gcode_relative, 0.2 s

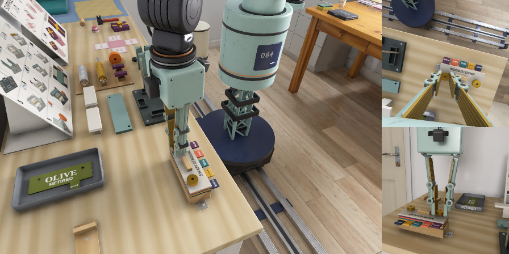R 507 -557 85, 0 0 -100, 100 9 0, 25. Camera 933 -697 552, -68 28 -68, 38 93 1

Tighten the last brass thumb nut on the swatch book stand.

G91 G1 X-0.1 Y0.0 Z0.0 A0.0 B0.0 C-16.9 S16.2
